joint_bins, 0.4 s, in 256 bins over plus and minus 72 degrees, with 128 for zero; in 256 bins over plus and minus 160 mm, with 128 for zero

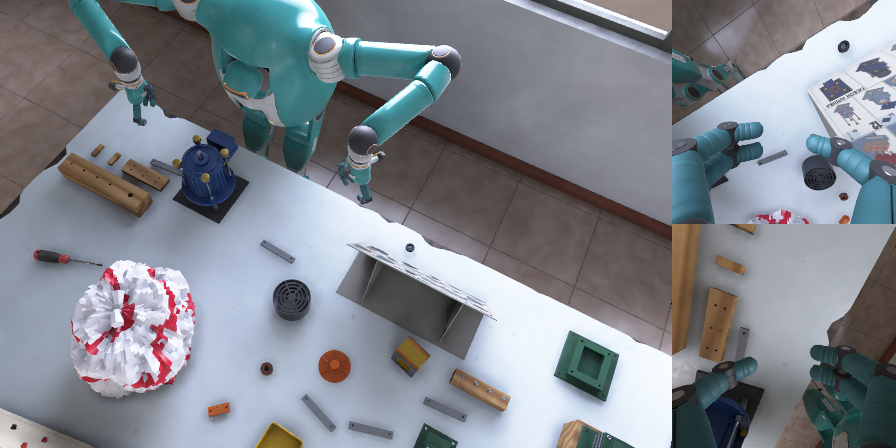R joints 76 89 -70 137 -91 78 43, 318 -273 147, -1 0 -100, -91 -41 1, 52, tips 0 -36 134, 12 34 133, -12 34 133. L joints 93 123 -84 125 -73 79 78, 292 458 239, 1 -2 -100, 54 84 -1, 42, tips 0 31 130, 12 -28 131, -12 -28 131. Torso joints 468. Base. Camera 1022 741 1529, -42 -19 -89, -48 88 4

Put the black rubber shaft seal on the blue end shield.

128 128 128 128 128 128 128 104 128 128 128 128 128 127 128 128 127 123 135 118 100 130 125 105 82 128 129 127 128 129 128 128 128 128 128 128 128 128
